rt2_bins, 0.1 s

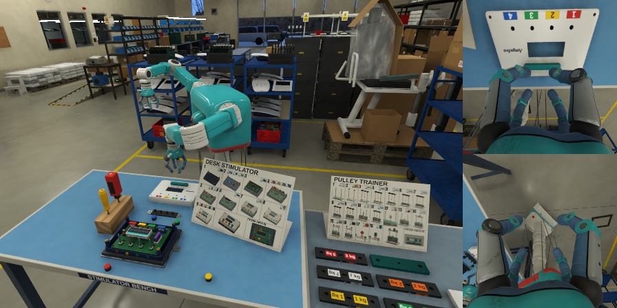R 359 -360 321, -1 0 -100, -100 -1 1, 72, tips 0 -43 123, 43 0 123, 0 43 123, -43 0 123. L 318 210 137, 0 0 -100, 99 15 0, 42, tips 0 28 123, 28 0 123, 0 -28 123, -28 0 123. Base. Camera 477 1377 800, -33 -83 -45, -92 38 -2

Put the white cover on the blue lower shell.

0 128 128 128 128 128 128 110 128 128 128 128 128 128 128 128 128 128 128 128 126 124 121 128 128 128 169 128 128 128 128 128 128 128 128 128 128 128 128 128 128 128
